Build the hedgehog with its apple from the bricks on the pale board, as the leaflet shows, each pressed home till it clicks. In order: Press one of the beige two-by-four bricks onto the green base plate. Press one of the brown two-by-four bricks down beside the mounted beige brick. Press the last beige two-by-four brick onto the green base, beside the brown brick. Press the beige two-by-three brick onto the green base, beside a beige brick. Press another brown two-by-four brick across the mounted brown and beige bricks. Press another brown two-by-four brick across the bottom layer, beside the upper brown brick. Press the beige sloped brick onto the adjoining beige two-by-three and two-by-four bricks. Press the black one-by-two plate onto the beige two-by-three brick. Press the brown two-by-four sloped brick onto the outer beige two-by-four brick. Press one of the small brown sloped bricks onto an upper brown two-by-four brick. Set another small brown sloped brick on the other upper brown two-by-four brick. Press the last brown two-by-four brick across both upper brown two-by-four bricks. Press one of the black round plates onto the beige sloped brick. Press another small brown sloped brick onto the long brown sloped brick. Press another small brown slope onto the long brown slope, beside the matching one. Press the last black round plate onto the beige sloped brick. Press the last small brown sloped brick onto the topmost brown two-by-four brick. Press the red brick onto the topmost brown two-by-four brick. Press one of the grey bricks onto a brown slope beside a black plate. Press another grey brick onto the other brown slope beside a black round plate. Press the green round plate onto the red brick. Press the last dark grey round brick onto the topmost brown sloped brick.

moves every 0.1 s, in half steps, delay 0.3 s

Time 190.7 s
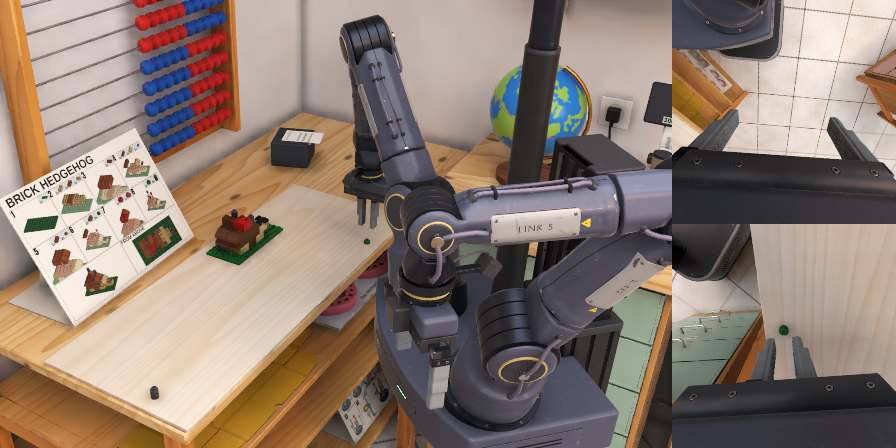C530 R521742665500600500413500549020e516616625 L529674451500600500526500403110e607608454

R499512499
R499528499
R500532500
R501528499
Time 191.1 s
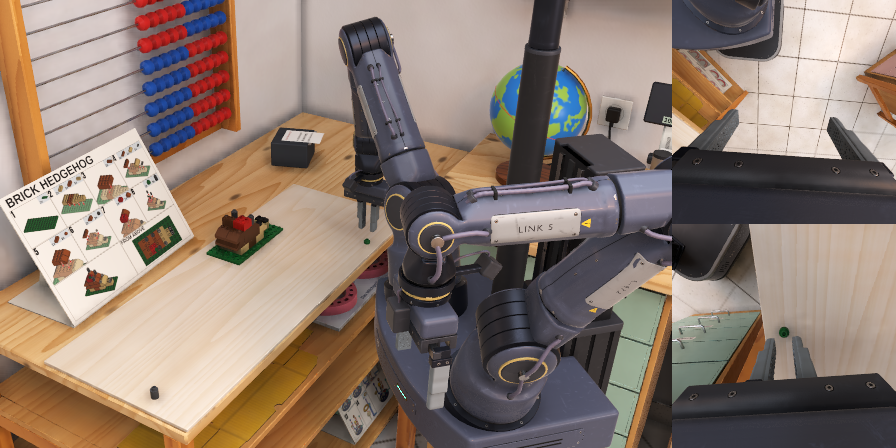C530 R521743665500600500413500549020e515617627 L529674451500600500526500403110e607608454

R501520499
R500512500500500500480
hold
hold
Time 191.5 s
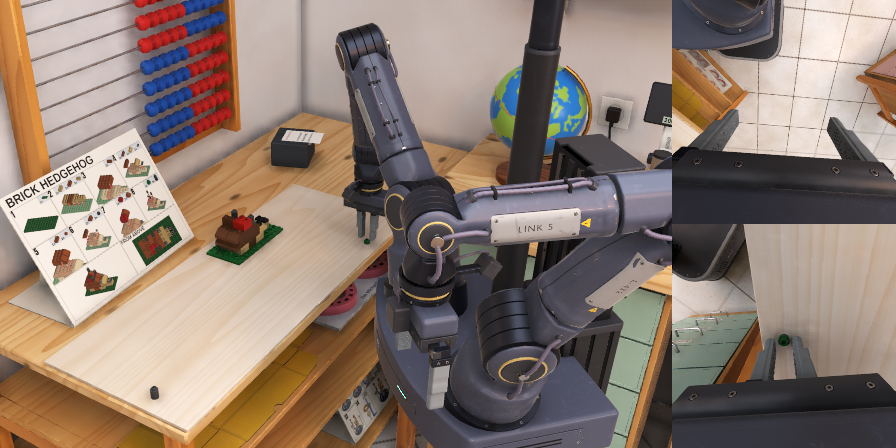C530 R521750665500600500413500549020e514621631 L529674451500600500526500403110e607608454

hold
hold
hold
R501496499
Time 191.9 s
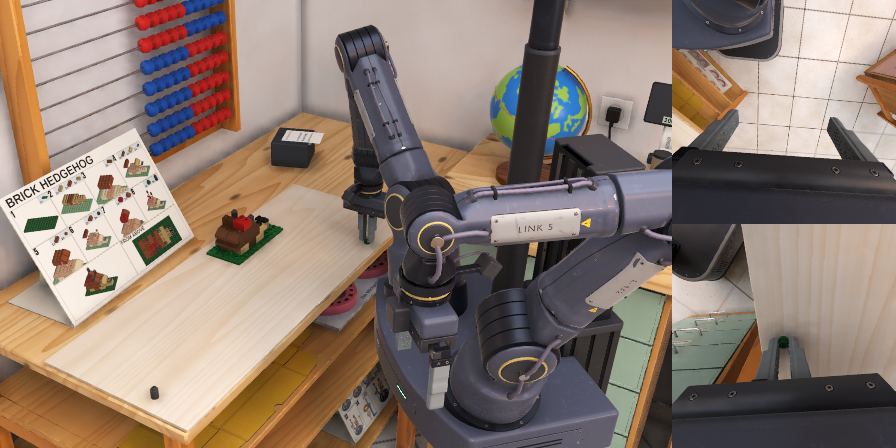C530 R521751665500600500413500549009e513622632 L529674451500600500526500403110e607608454

R501482499
R499462499
R487434495
R470412495
R444406490500500500500
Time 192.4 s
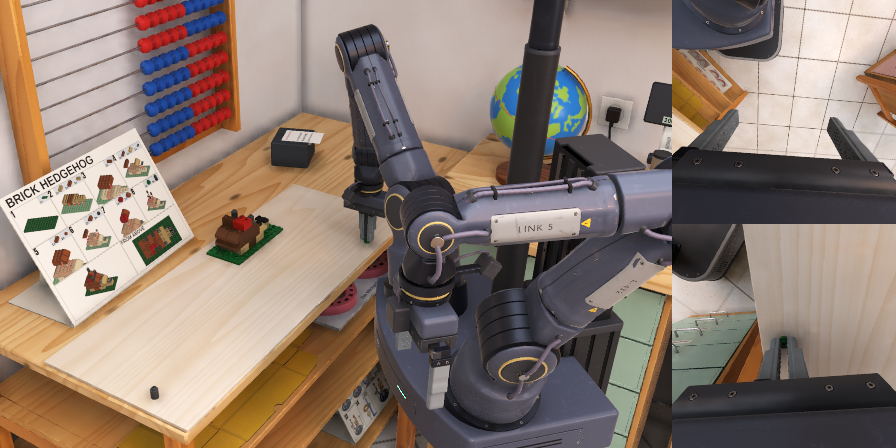C530 R521750665500600500413500549008e514621631 L529674451500600500526500403110e607608454

R417410488
R394434487
R380462484
R374484484
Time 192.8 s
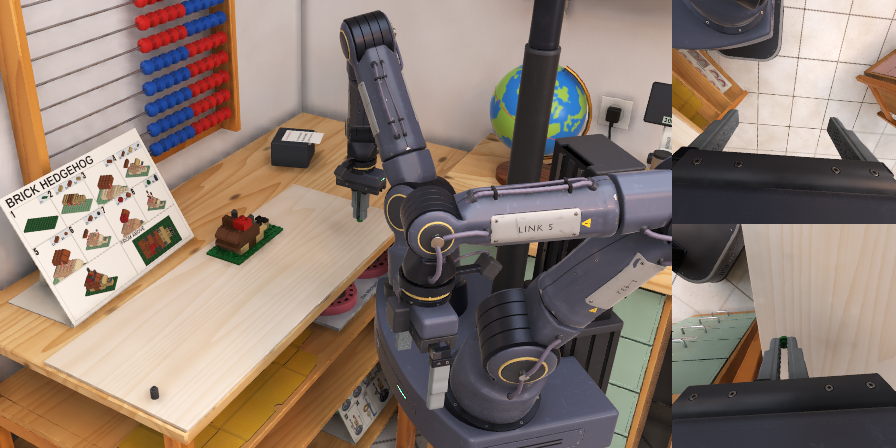C530 R514733664500600500413500549008e516611618 L529674451500600500526500403110e607608454

R372494484
R370498483e449524499
R373500483
R383500484
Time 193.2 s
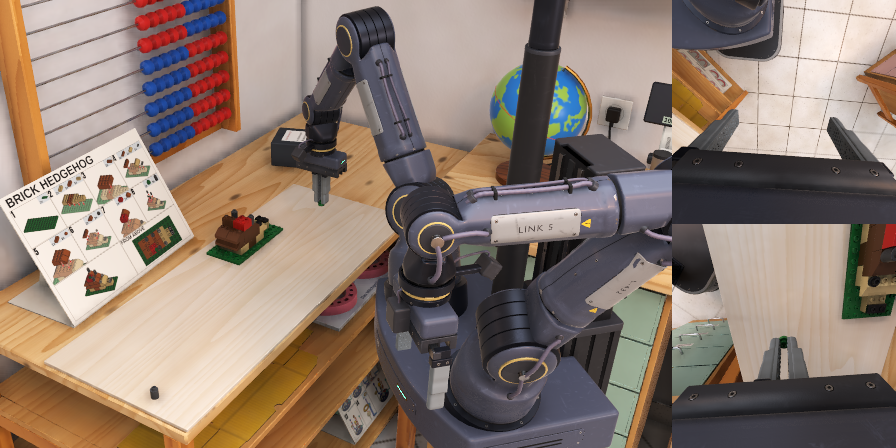C530 R490723661501600500413501549008e513608612 L529674450500600500526500403110e607608454

R394500485
R420500488
R445502492
R475510497
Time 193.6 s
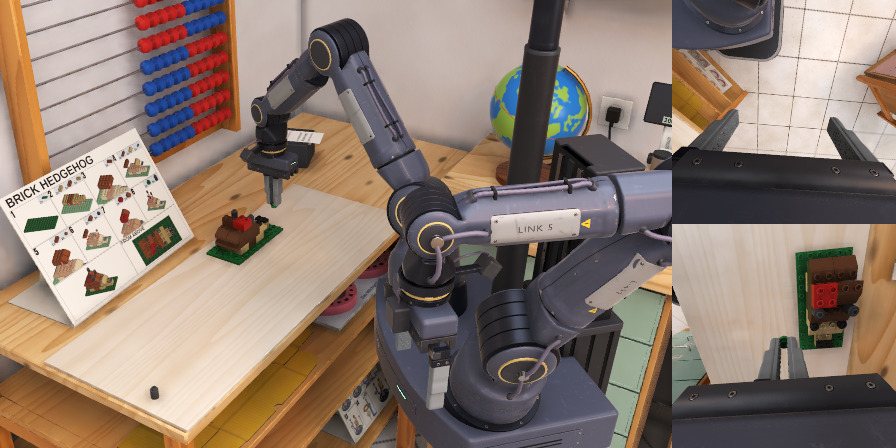C530 R462723658501600500413501549008e500614611 L529674451500600500526500403110e607608454

R493516498
R500512500
hold
hold
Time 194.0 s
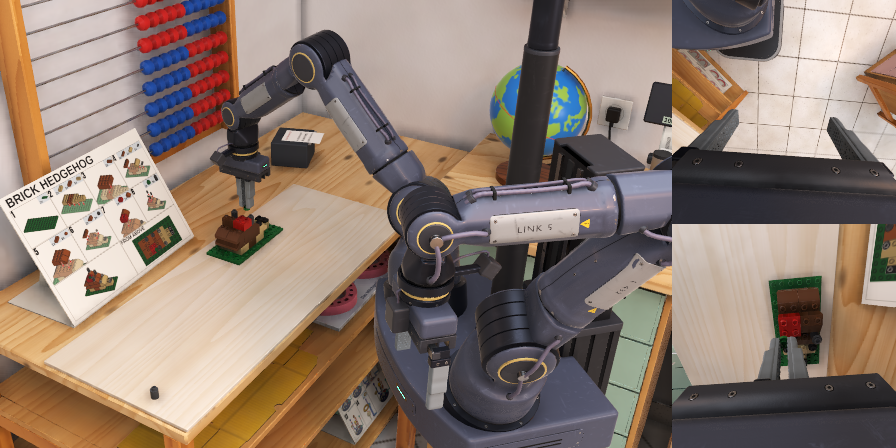C530 R449724656500600500413501549008e493619610 L529674450500600500526500403110e607608454

R503506500
R503514500
R503514500
R501510499
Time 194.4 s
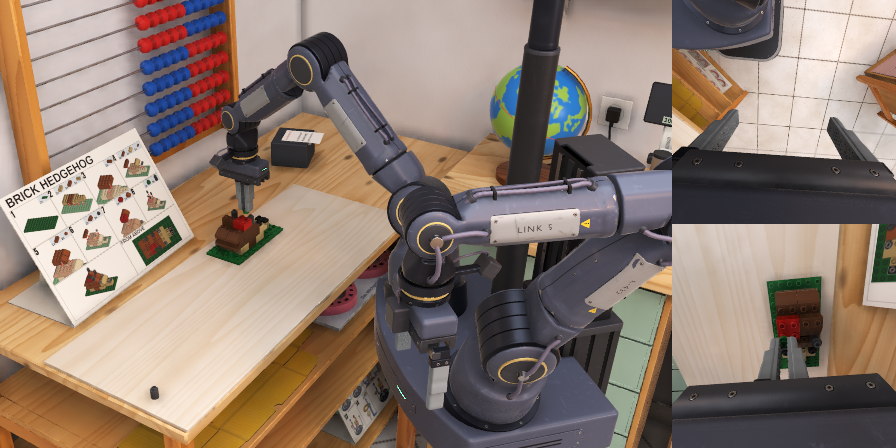C530 R449726656500600500413500549008e492620611 L529674450500600500526500403110e607608454

R501508499
R503506500
R503506500
R503508500
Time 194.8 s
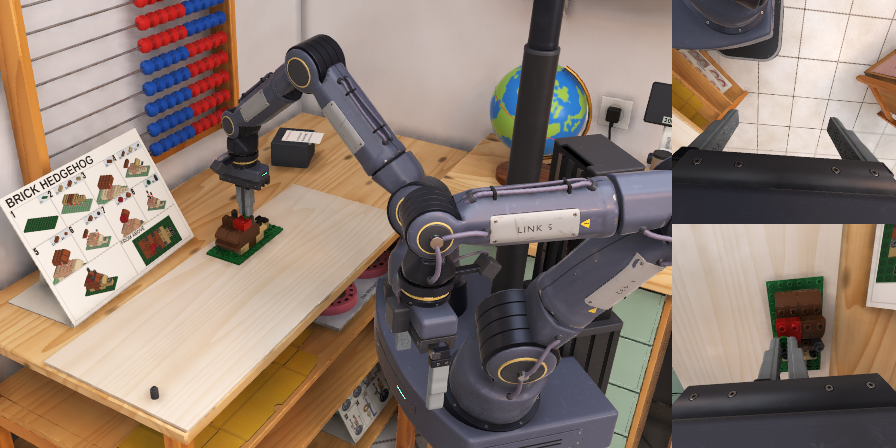C530 R449729656500600500413500549008e491622611 L529674451500600500526500403110e607608454

R503514500
R503518500
hold
R501510499
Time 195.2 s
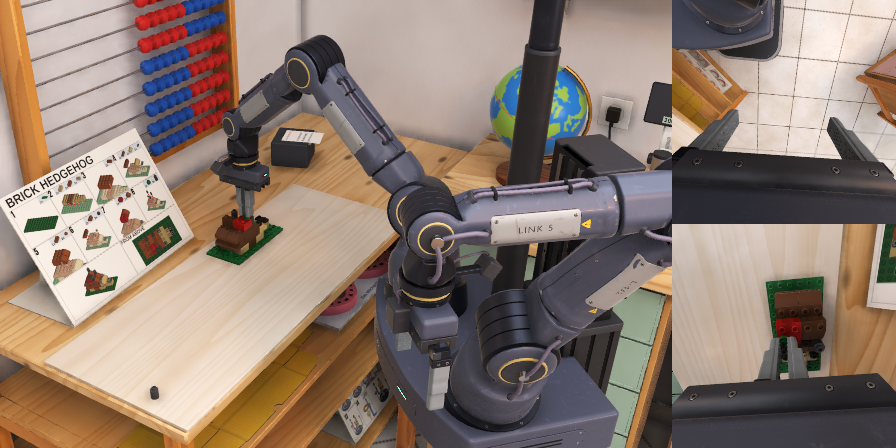C530 R449729656500600500413500549008e491622611 L529674450500600500526500403110e607608454

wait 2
R501504499
R501500499500500500510
R501498499
hold
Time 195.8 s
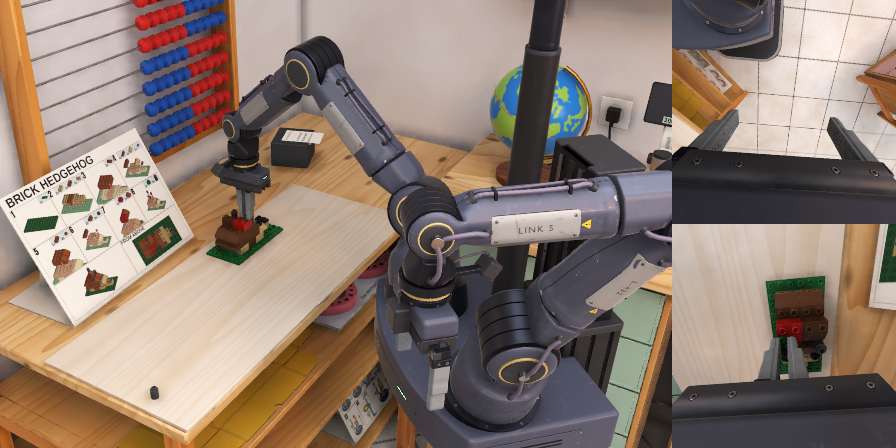C530 R449731656500600500413500549008e490623612 L529674450500600500526500403110e607608454

hold
R501496499
R500488497
R500480492500500500513
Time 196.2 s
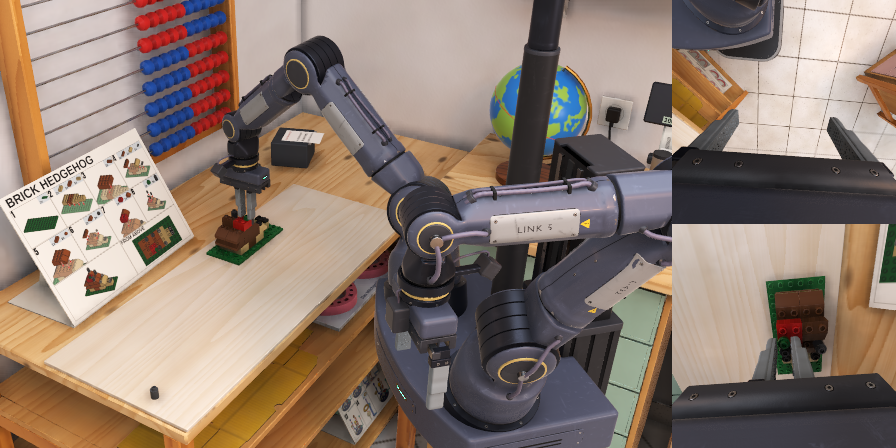C530 R449731656500600500413500549018e490622612 L529674451500600500526500403110e607608454

R495484472501496501500
R489492445500492500500
R482498415500490500500
R477498392500488500500
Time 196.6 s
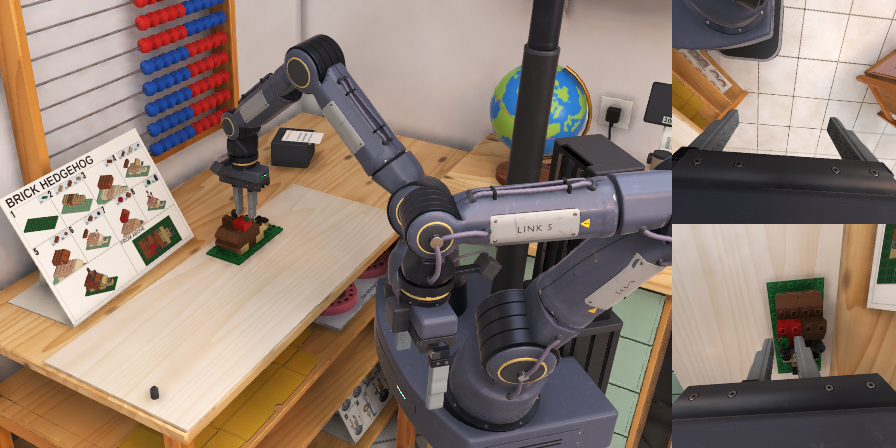C530 R449729655500600500413500549031e491621611 L529674451500600500526500403110e607608454

R475498383500488500500
R473498376500486500500
R473498376500486500500
R473498376500486500500
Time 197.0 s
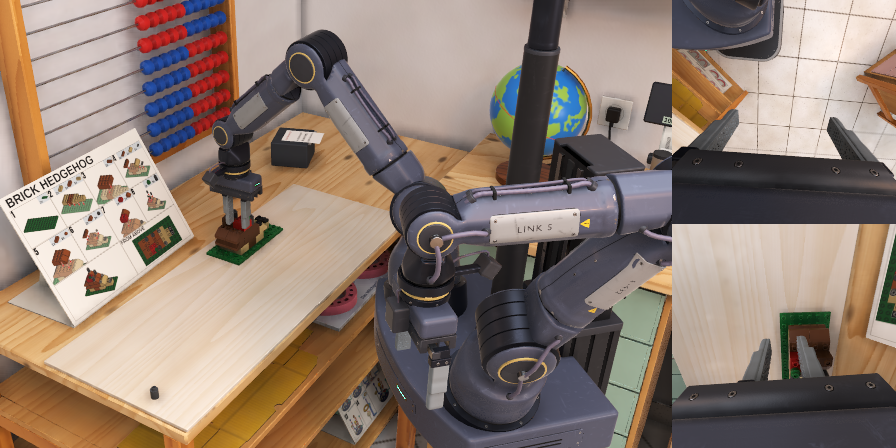C530 R445728638500600500409500542031e492617603 L529674450500600500526500403110e607608454

R473500376500486500500
R473500376500486500500
R473498379500486500500
R473498376497486500500
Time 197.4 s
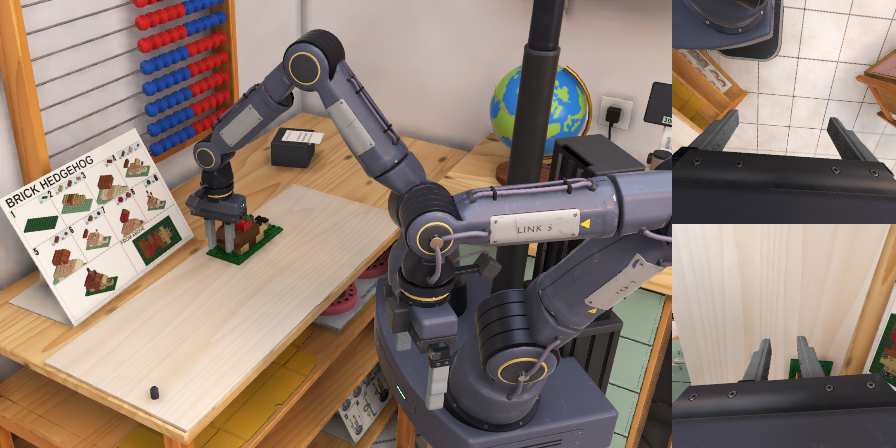C530 R439728612500600501405500533031e491614592 L529674450500600500526500403110e607608454

R475500378497486500500
R473500376500486500500
R473498379500486500500
R473498379499486501500
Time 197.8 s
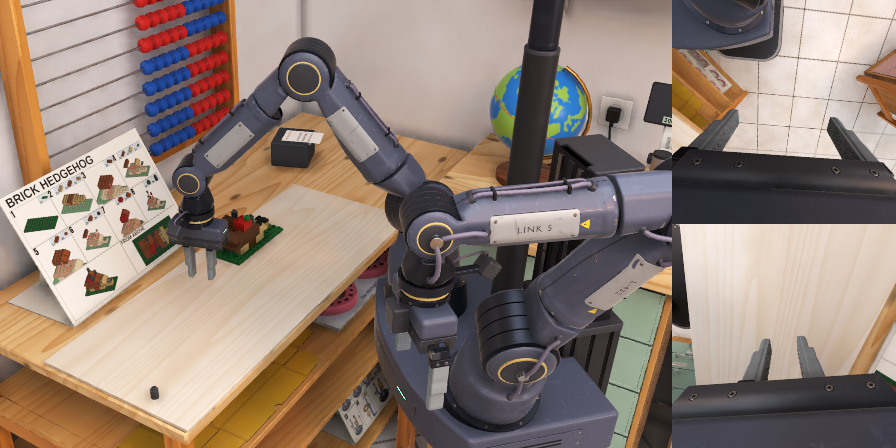C530 R433728584500600500403500522031e488614579 L529674450500600500526500403110e607608454

R473498382499486501500
R475502381500486500500
R476512385500486500500
R477528398499488501500e474546450
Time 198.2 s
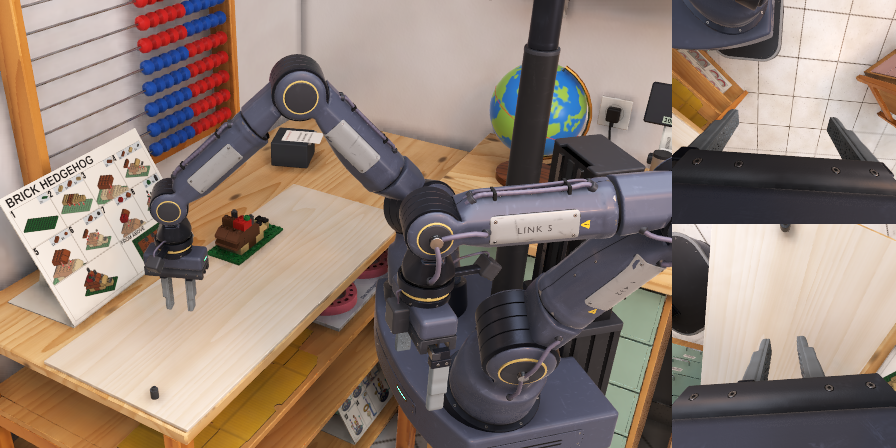C530 R426728557500600500401500512031e485618566 L529674450500600500526500403110e607608454

R482550420499490501500
R490566452499494501500
R495558477
R499538493
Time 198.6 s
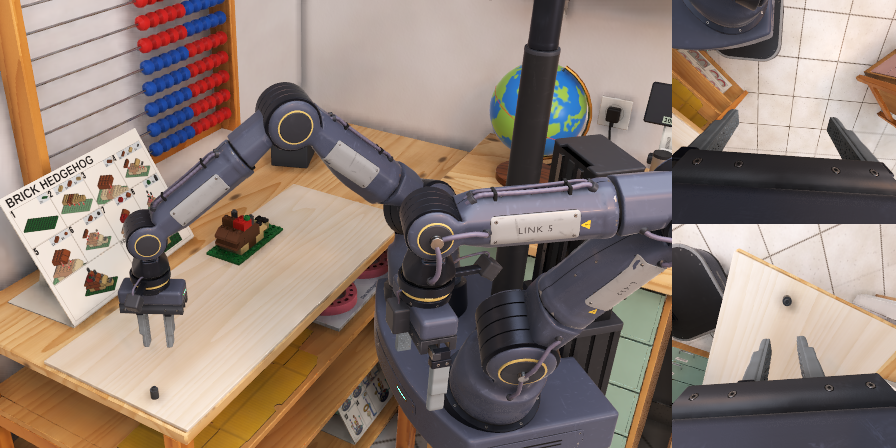C530 R421731532500600501400500501031e480626552 L529674450500600500526500403110e607608454

R500516500
hold
hold
hold
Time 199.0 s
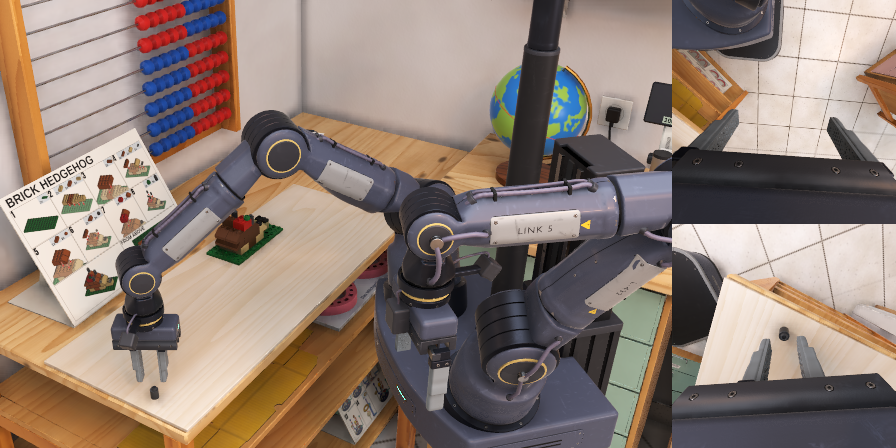C530 R419743525500600500400500499031e476635547 L529674450500600500526500403110e607608454

hold
hold
R503498503
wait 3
R500514503
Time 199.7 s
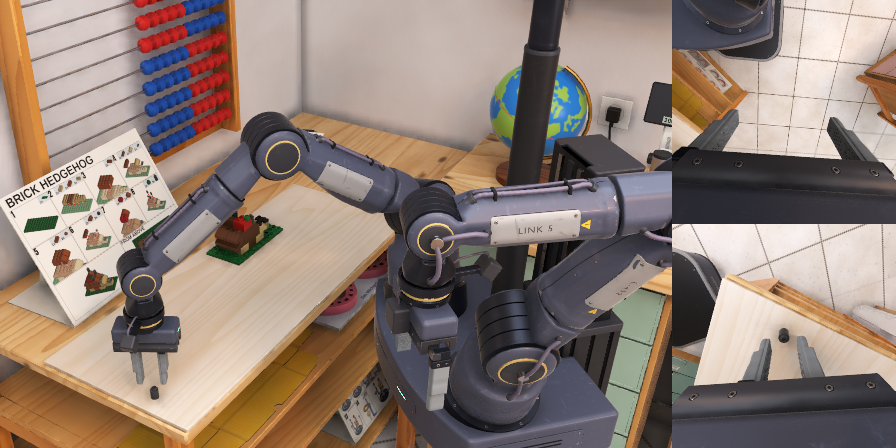C530 R419743525500600500400500499031e476635547 L529674450500600500526500403110e607608454

R500528503
R503534503
R501528501
R501520501
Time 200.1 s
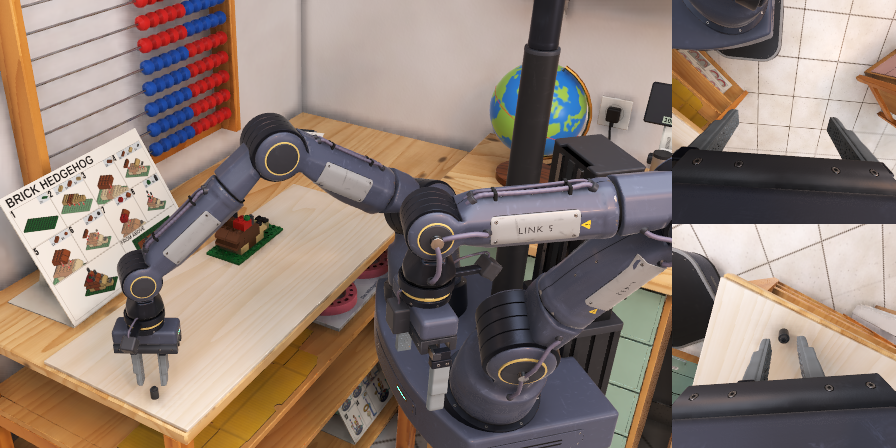C530 R419746525500600500400500499031e475636547 L529674450500600500526500403110e607608454

R501512501500498500469
hold
R501500501500500500500
hold
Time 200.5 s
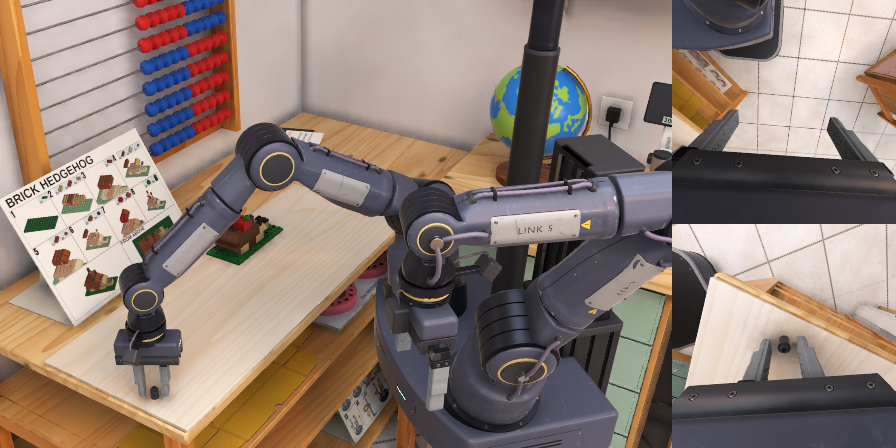C530 R419751525500600500400500499031e473640546 L529674450500600500526500403110e607608454

hold
hold
R501496501
R501484501
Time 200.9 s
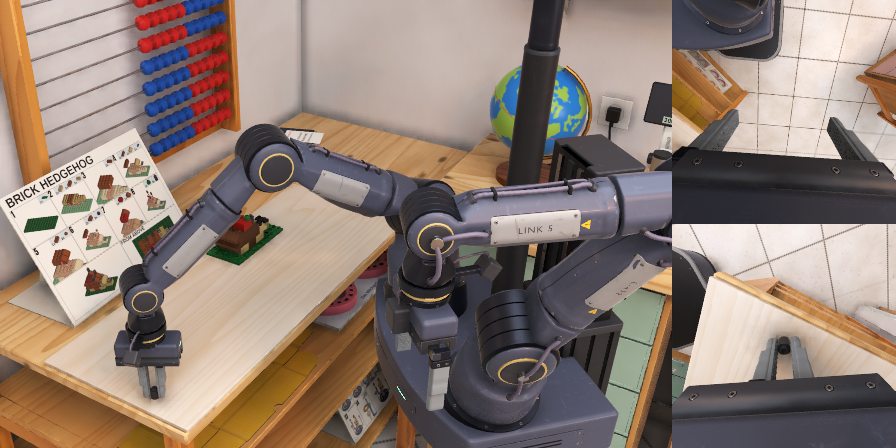C530 R419752525500600500400500498015e473640546 L529674450500600500526500403110e607608454

R501464504
R503438511500502500500
R505416526
R507404551500506500500
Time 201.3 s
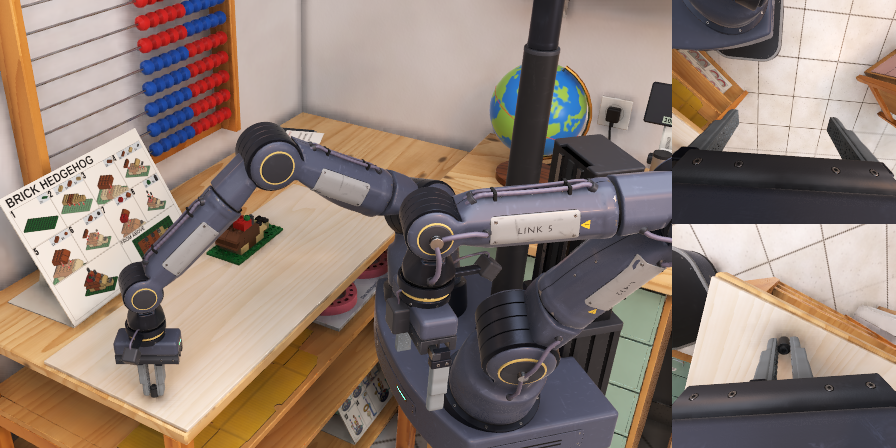C530 R419749525500600500400500498014e474639546 L529674450500600500526500403110e607608454

R512408577500508500500
R516428601501512499500
R517454614501514499500
R515476621500514500500
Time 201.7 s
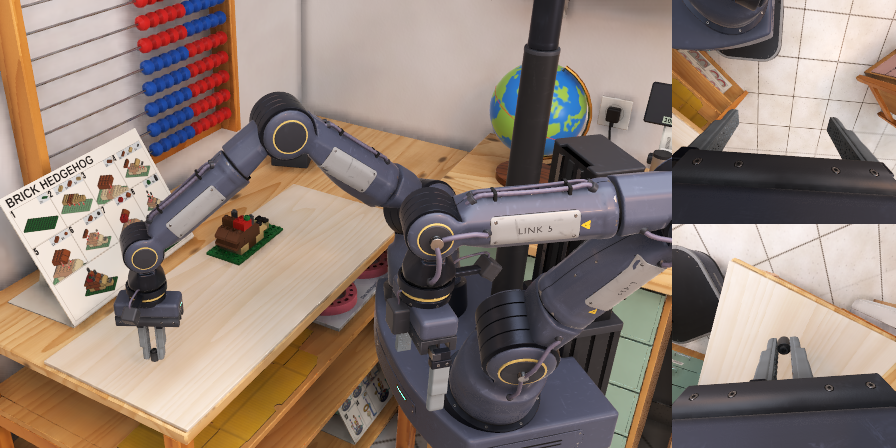C530 R420731533499600500400499502014e479628552 L529674450500600500526500403110e607608454

R517492622500512500500
R518498621501512499500
R518498621501514499500
R518498624500514500500
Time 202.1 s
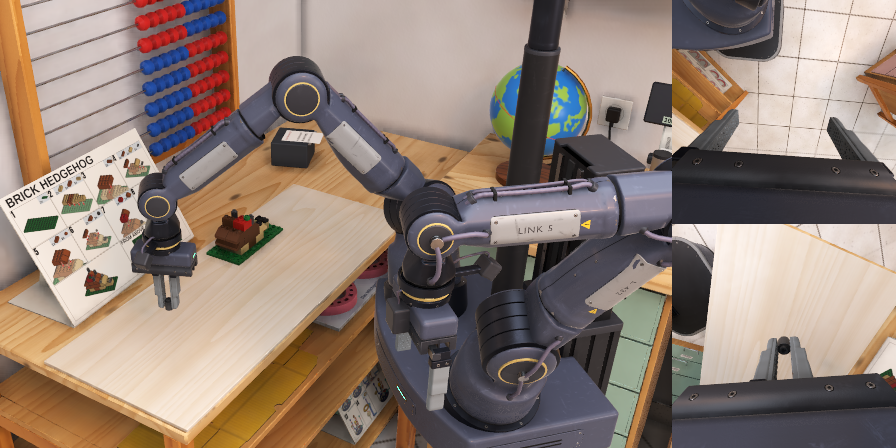C530 R423723558500600500401500511014e485617565 L529674450500600500526500403110e607608454

R518498621500514500500
R517500622500514500500
R517500622500514500500
R517498619500514500500
